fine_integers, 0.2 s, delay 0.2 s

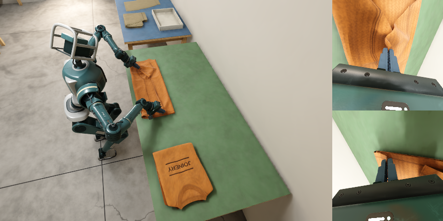R 492 -353 834, 74 -9 -67, -67 8 -74, 4. L 458 171 853, 66 -10 -74, 70 -28 66, 3. Base. Camera 168 -1114 1943, 25 55 -80, 93 -37 3
49157,-35267,83387,-16386,18419,-8146,381,45781,17129,85277,20602,14903,6994,287,0,0,0

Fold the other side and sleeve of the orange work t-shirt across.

49082,-35232,83493,-16417,18478,-8052,1581,45713,17165,85290,20849,14855,6980,1787,-15,-7,1
